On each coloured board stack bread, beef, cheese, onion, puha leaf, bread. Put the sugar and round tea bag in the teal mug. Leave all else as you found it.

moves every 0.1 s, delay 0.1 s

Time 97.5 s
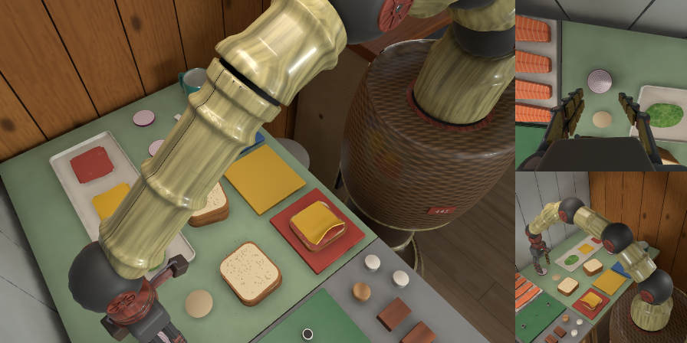C554 R456671286500600501426499567074e527542337

R495498498
hold
hold
hold
R501501500
R500506498
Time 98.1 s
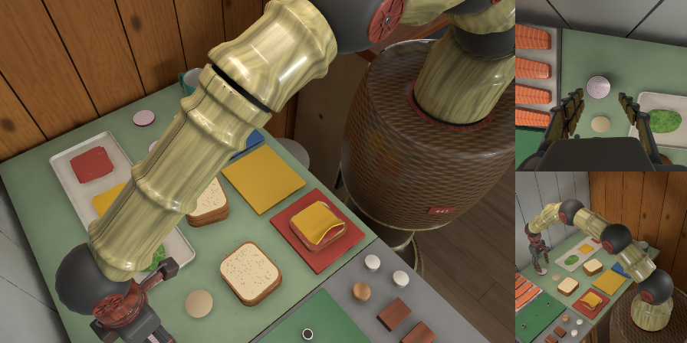C554 R455671285500600500426500567074e526544337

R500513495
R500519493
R500520495
R500519498499500500476
R500513500
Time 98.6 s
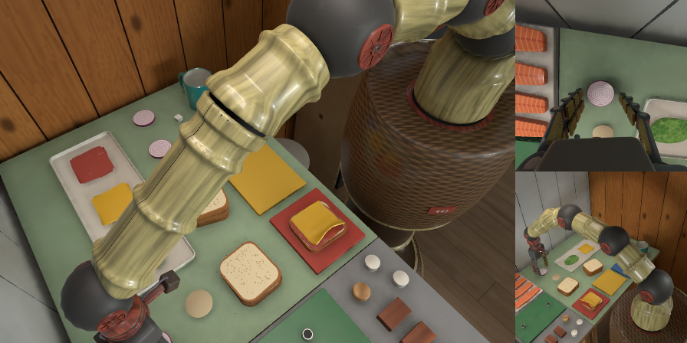C554 R454680282500600500426500567074e524552335

R501508502
R501502501
hold
hold
hold
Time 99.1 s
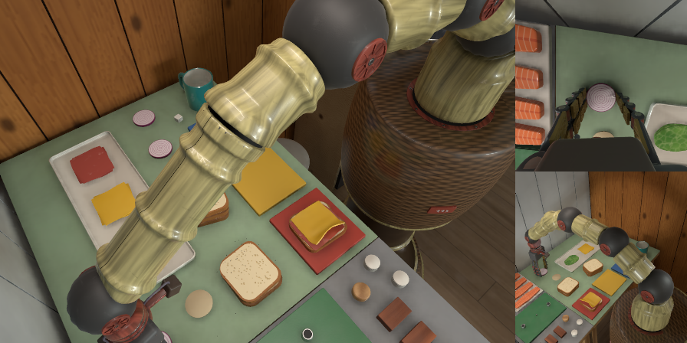C554 R454682282500600500426500567056e524553334

hold
hold
hold
R502499502
R502494502
R504482503
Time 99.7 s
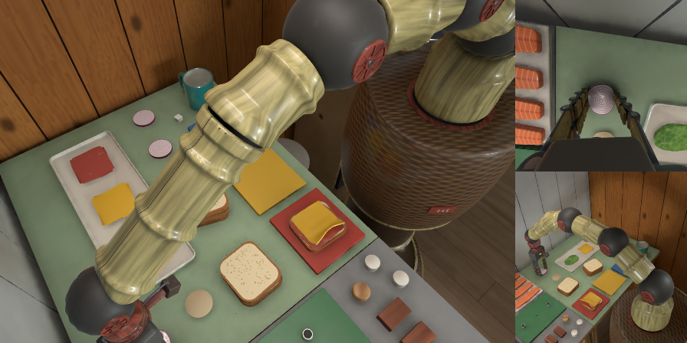C554 R454682282500600500426500567051e524553334

R507471506
R520470516
R534480528
R544489535
R546492536
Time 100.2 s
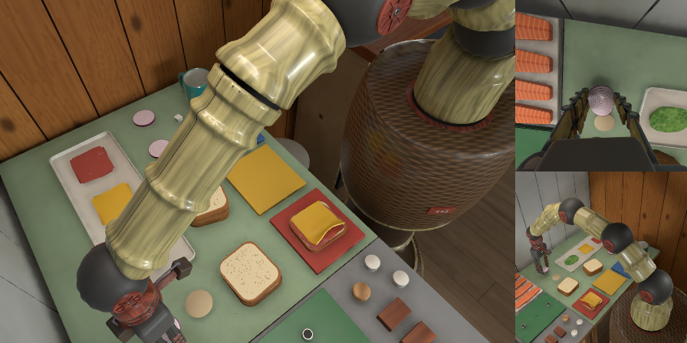C554 R463672289499600499426500567051e531534340

R548495537501500499500
R547495537
R547495537
R547495537
R548495537
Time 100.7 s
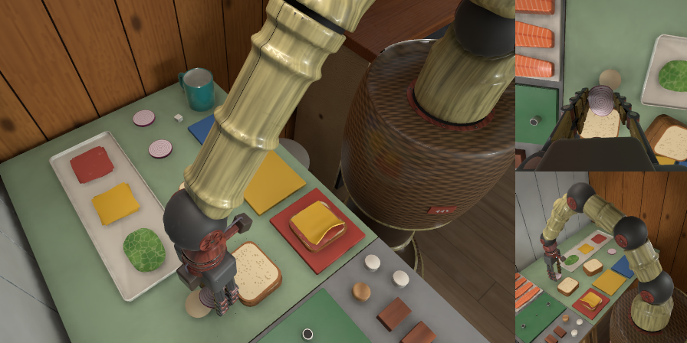C554 R487670308499600499426500567051e542518349

R548495537
R547495537
R547495537
R547495537
R547495537
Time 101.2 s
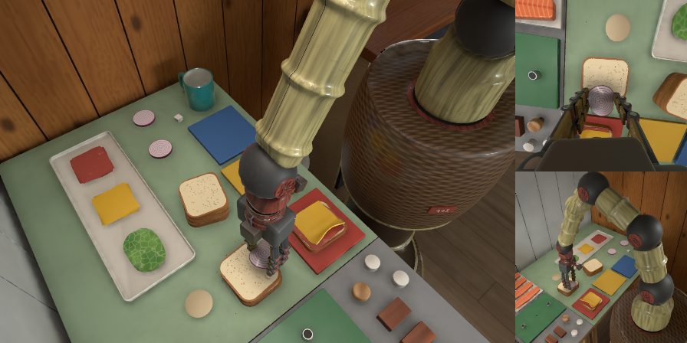C554 R510668326499600499426500567051e554507358

R546495536
R543495534
R537496530
R529496523
R520497516
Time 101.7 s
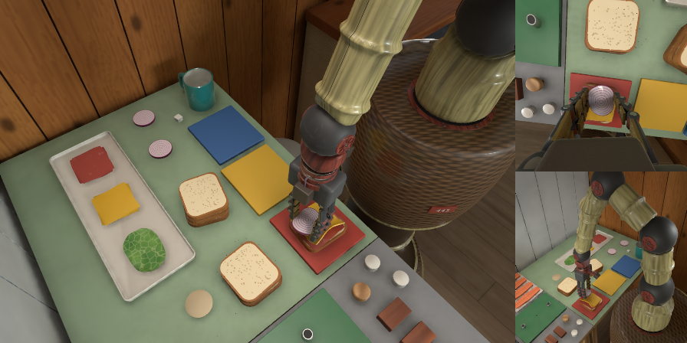C554 R531666343500600499426500567051e564500366

R512498509
R506499505
R503498503
hold
hold
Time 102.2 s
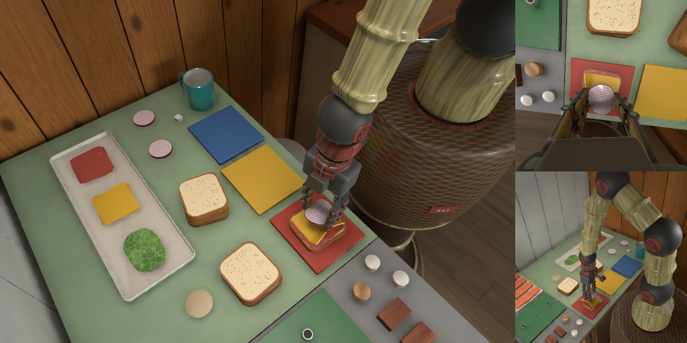C554 R536666346500600500426500567051e565499368

hold
R501502501
R501507501
R502514501
R502517501500500501524
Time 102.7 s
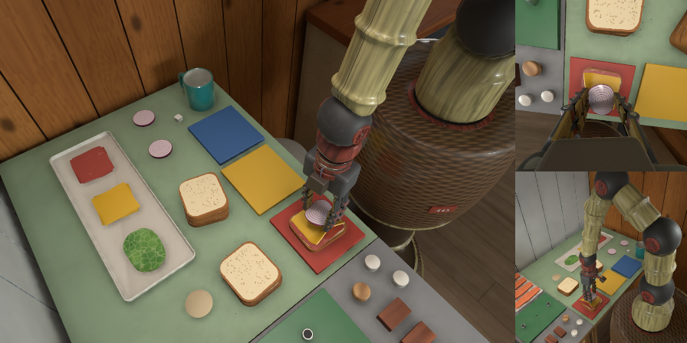C554 R536669347500600500426500567051e563501366

R503515501
R502510501
hold
hold
hold
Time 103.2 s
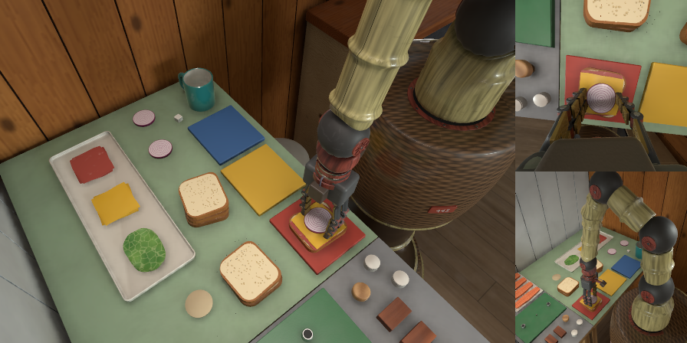C554 R536674347500600500426500567066e560505364

hold
hold
hold
R500495501
R500489501
R496481501
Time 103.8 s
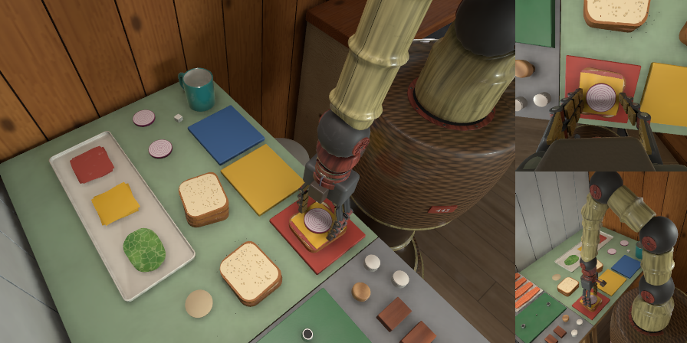C554 R536673347499600500426500567075e561503364

R491476500500500500460
R474479498500500500460
R459487497500500499460
R448496497
R444499496
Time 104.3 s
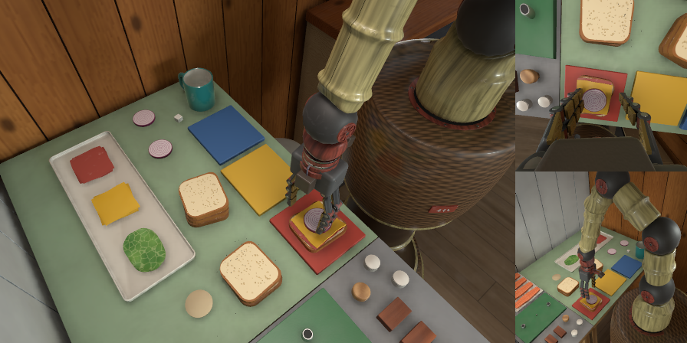C554 R524665345501600500426501567072e558501368

R443500496500499501460
R444500497500499502466
R444499497
R444500496
R443500496
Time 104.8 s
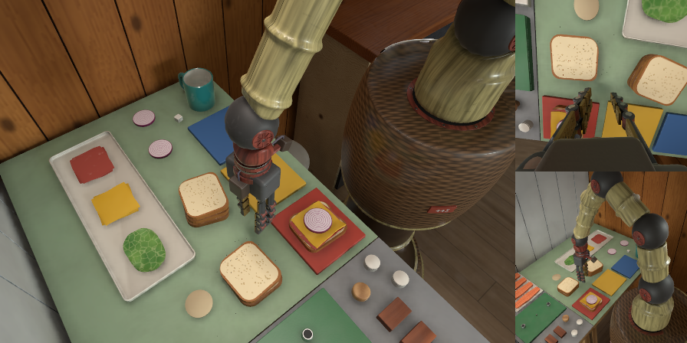C554 R495666343501600500425501566031e544509367

R444500496
R444499496
R445499496500499501500
R444500497
R444500496
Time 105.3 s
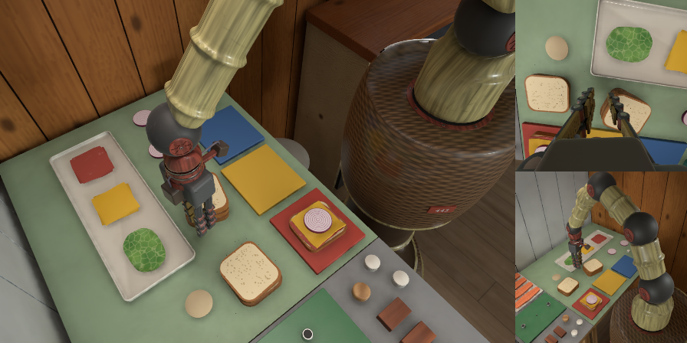C554 R463667340501600500425501566028e529521366

R446500496
R450499497
R458499498
R467499498
R479499498
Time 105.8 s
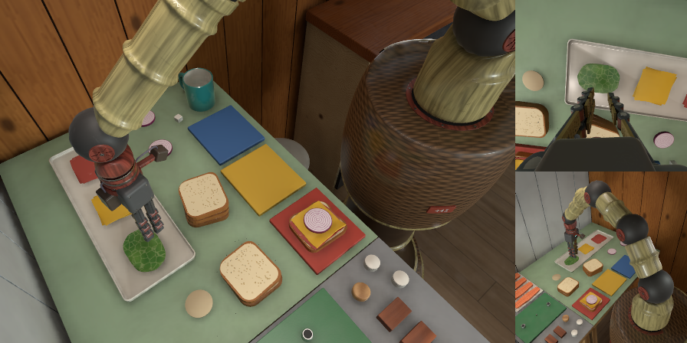C554 R440668338501600500425501566028e518534365

R488498499
R495498500
R498498501
hold
hold
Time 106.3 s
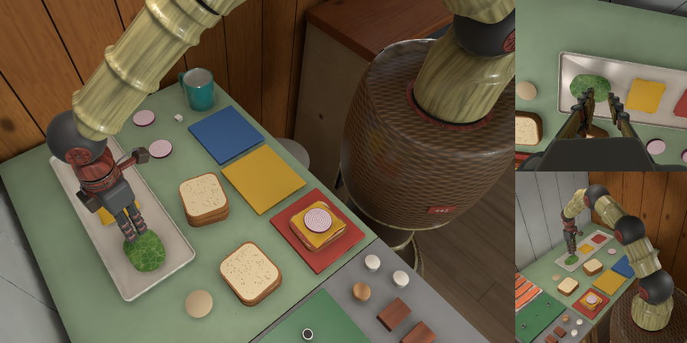C554 R435668337500600500425500566028e516537365

hold
R501502501
R501506500
R501514499
R501519498500501500500
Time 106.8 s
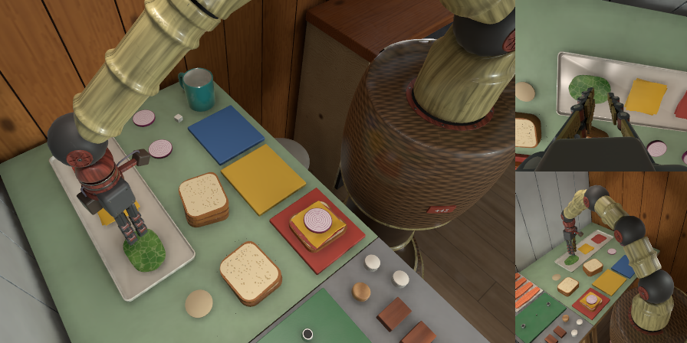C554 R435671337500600500425500566028e515539365

R501522499
R501518500
R501513500
R501507501
R501502501
